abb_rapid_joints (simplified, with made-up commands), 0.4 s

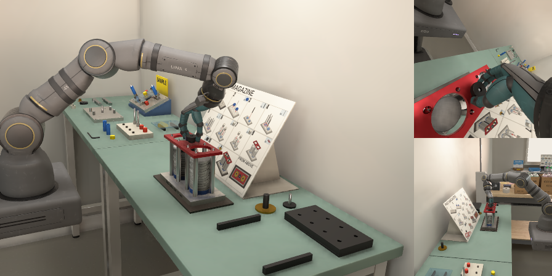R joints 9 41 -23 62 40 107 -136, 482 -94 1012, 0 0 -100, -30 95 0, 31, tips 12 15 105, 20 59 105, 6 59 106. Torso joints 525. Base. Camera 8 -1090 1340, 44 85 -29, 89 -46 3
MoveAbsJ [9.5,41.2,-22.7,61.6,40.3,106.8,-135.7], v10, fine, tool0;
g_MoveTo 31.3;
Set_thumb [12.1,15.3,104.6];
Set_index [20.0,59.1,105.3];
Set_middle [5.5,59.3,105.5];
Set_torso [525.3];
Set_base [0.0,0.0,0.0];

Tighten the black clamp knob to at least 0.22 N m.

MoveAbsJ [1.8,24.2,-31.6,89.1,50.4,78.4,-107.4], v300, fine, tool0;
g_MoveTo 14.4;
Set_thumb [13.2,25.4,102.5];
Set_index [19.2,57.3,104.4];
Set_middle [5.5,56.3,104.5];
